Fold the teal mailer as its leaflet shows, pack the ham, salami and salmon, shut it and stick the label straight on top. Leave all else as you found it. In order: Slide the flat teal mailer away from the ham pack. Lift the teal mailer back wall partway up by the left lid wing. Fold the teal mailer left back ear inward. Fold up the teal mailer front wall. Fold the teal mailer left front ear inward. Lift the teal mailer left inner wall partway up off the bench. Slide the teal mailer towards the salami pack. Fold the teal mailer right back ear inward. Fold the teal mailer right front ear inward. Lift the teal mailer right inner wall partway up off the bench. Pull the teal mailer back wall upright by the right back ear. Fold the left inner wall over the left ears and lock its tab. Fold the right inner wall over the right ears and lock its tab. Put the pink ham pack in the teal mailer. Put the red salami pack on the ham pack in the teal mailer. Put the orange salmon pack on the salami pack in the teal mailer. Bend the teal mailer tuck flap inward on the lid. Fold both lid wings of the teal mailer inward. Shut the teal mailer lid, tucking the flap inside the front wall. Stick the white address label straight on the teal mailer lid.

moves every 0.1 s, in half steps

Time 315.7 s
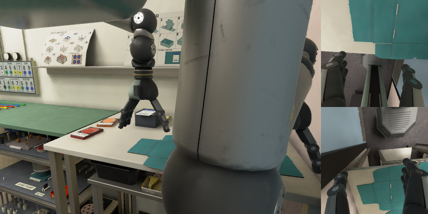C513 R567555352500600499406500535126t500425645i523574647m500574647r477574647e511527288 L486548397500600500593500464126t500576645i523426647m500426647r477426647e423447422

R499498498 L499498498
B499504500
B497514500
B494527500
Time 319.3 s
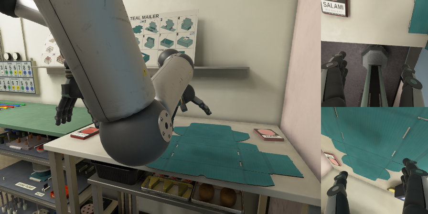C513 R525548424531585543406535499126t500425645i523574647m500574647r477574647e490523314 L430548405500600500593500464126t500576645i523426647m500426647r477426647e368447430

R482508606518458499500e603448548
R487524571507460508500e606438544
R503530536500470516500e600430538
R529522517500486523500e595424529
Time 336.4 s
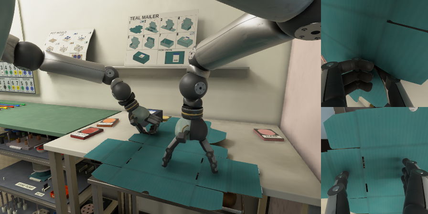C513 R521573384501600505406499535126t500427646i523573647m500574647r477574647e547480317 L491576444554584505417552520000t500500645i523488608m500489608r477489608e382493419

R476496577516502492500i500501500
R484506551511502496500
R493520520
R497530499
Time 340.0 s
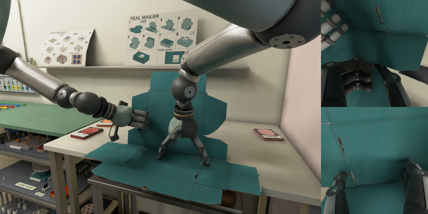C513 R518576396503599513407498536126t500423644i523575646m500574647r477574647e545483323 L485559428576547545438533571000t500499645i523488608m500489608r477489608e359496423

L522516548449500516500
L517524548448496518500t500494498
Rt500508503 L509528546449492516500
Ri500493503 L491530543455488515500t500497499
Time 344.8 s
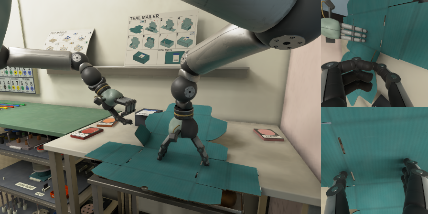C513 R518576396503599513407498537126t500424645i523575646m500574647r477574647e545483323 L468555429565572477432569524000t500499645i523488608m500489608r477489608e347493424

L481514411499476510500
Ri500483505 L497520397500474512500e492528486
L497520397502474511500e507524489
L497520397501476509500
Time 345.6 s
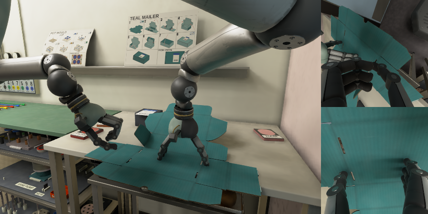C513 R518576396503599513407498537126t500424645i523575646m500574647r477574647e545483324 L462562387557582501418557495000t500499645i523488608m500489608r477489608e353507417

L497524402499476510500
Ri500481505 L497532406500474512500e599536459
L505544420502476511500e598526457
L516566449501486506500e552518471
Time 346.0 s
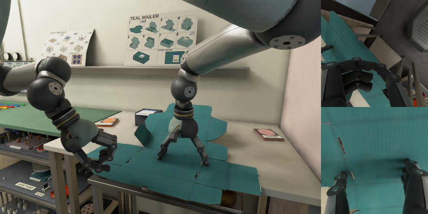C513 R518576396503599513407498537126t500424645i523575646m500574647r477574647e544483324 L462568367550586511417551480000t500499645i523488608m500489608r477489608e372514409

L523582484e509506492
Ri500481506 L531564533e497486514
Rt500514505 L540534562499500498500e500474523
Ri500480506 L529512548e499480517
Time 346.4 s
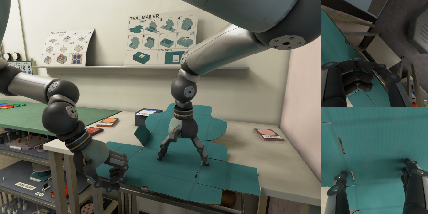C513 R518576396504599513407498537126t500424645i523575646m500574647r477574647e544483324 L469583368548587514416550477000t500499645i523488608m500489608r477489608e374513409

hold
hold
hold
L498480504500504500500
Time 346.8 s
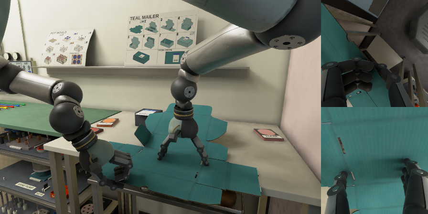C513 R518576396504599514407498537126t500424645i523575646m500574647r477574647e544483324 L470583370548587514417550477000t500500645i523488608m500489608r477489608e374512410

L498460504500510500500
L499448510500514500500
L503442517500518500500e501466525
Ri500479506 L509442527500522500500
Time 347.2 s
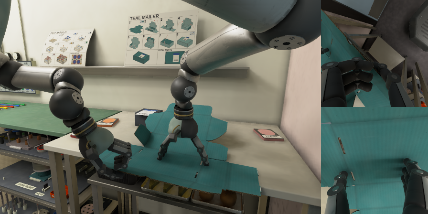C513 R518576396504599514407498537126t500424645i523575646m500574647r477574647e544483324 L470574371549586509415550485000t500501646i523488608m500489608r477489608e374508413

L512446535498520501500
L515454545498516501500
L518464552500512500500t500496498
L520474556t500495497
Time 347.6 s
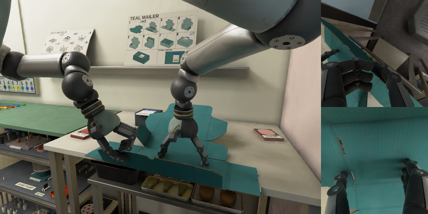C513 R518576396504599514407498537126t500424645i523575646m500574647r477574647e544483324 L473565379550587502413550496000t500503647i523488608m500489608r477489608e373501418

L521486558t500494497
L520496553t500493496
L517502548e498488508
Ri500478506 L515508540t500494496
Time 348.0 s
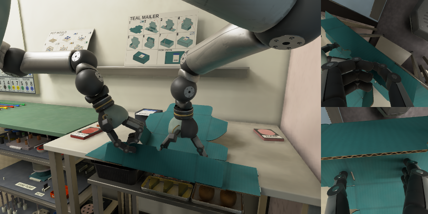C513 R518576396504599514407498538126t500424645i523575646m500574647r477574647e544483324 L477564389550587502413550496000t500500645i523488608m500489608r477489608e373498420

L511510533t500495498
L507512524t500497499
L503508517
Rt500514504i500478507 L495498503t500500501
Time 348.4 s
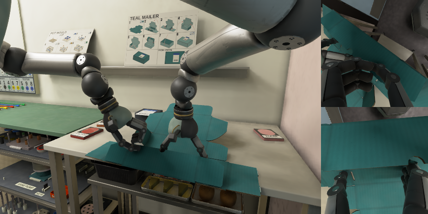C513 R518576396504599514407498538126t500424645i523575646m500574647r477574647e545483324 L479566393550587502413550496000t500496642i523488608m500489608r477489608e373498420

L487490494501500497500t500501501
L466486483500508493500t500503502
Ri500477506 L445486475501514486500t500504502
L427494472499520479500t500505503
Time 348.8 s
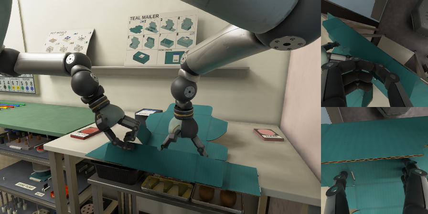C513 R518576396504599514407498538126t500425645i523575647m500574647r477574647e544483324 L473564390555584499416555501000t500496643i523488608m500489608r477489608e363499421

Rt500514505 L420504471498522478500t500505503
Ri500477506 L428514480498520480500t500504502e382510487
L442522493498516485500t500503501
L451526499496514486500t500501500
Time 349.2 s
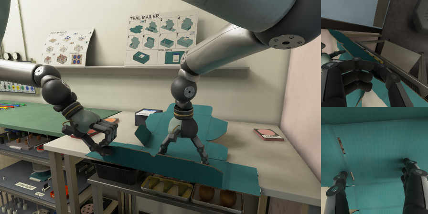C513 R518575396503599514407498538126t500424644i523574647m500574647r477574647e545483323 L459565386564576491425565511000t500500646i523488608m500489608r477489608e339502419

L455524503496514486500
L477506528t500499499
Rt500515505 L506486552
L527482556500500500500
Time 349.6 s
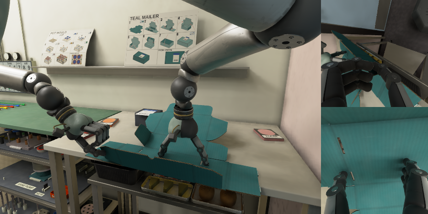C513 R518575396503599514407498538126t500424645i523574647m500574647r477574647e545483323 L453567391569571485431571515000t500500645i523488608m500489608r477489608e330501417

L535488547
L540490536
Rt500515506 L546492526e546494514
L552494513t500499500e552496513
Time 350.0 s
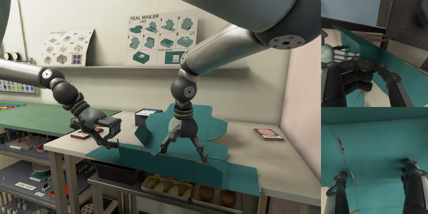C513 R518575396503599514407498538126t500424645i523574647m500574647r477574647e545483324 L461565399569571485431571515000t500500645i523488608m500489608r477489608e337499420

L554496505
Rt500516505 L550498493
L546498484
Rt500515505 L536496471
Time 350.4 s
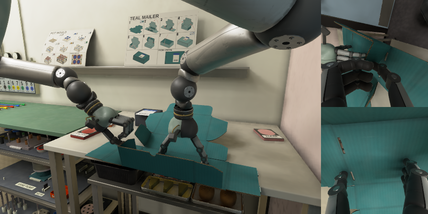C513 R518575396504599514407498538126t500425645i523574647m500574647r477574647e545483324 L472565399569571485431571515000t500500645i523488608m500489608r477489608e348500421

L527494463
L518496468
Ri500478505 L513500478
Rt500515504
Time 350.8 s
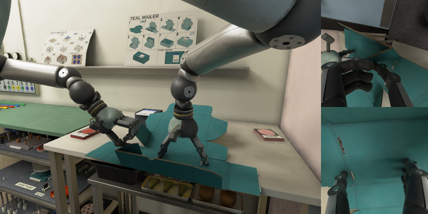C513 R518575396504599514407498538126t500425645i523574647m500574647r477574647e545483324 L477564392569571485431571515000t500500645i523488608m500489608r477489608e353502420

L497500499
L476496522
Ri500477506 L452494540e451478511
Rt500515505 L426496535
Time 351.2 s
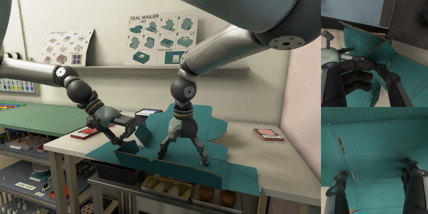C513 R518576396504599514407498538126t500425645i523575646m500574647r477574647e544483324 L472563396569571485431571515000t500500645i523488608m500489608r477489608e348500421

L409504515500498500500
L407510497500486507500
Ri500477507 L416510488499474514500
Ri500477507 L421512485499468517500
